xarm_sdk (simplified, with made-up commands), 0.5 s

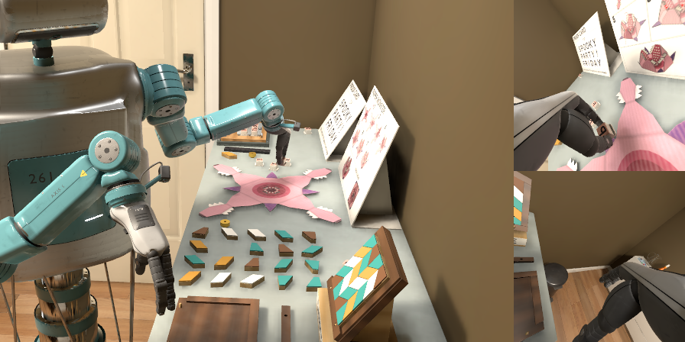R 478 51 197, 0 0 -100, 100 0 0, 96, tips 15 -12 123, 21 106 124, 4 106 125. L -159 716 81, 0 0 -100, 67 -75 0, 9, tips 15 -30 124, 15 -63 125, 7 -44 63. Base. Camera 1251 -228 733, -79 48 -38, 51 86 3
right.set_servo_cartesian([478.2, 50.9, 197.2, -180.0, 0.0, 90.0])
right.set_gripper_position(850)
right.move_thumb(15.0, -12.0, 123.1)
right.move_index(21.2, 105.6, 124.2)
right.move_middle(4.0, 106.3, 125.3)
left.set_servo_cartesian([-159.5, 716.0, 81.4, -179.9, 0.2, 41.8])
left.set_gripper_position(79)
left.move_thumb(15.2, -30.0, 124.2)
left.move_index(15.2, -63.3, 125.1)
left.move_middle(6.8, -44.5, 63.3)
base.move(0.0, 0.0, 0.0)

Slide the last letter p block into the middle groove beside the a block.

right.set_servo_cartesian([478.0, 51.1, 197.3, -180.0, 0.0, 90.0])
left.set_servo_cartesian([-159.6, 716.2, 81.3, -180.0, 0.2, 41.8])
left.set_gripper_position(0)
left.move_thumb(16.3, -44.7, 120.1)
left.move_index(17.4, -48.9, 120.7)
left.move_middle(6.8, -44.6, 63.2)
base.move(-55.3, 50.9, 4.9)
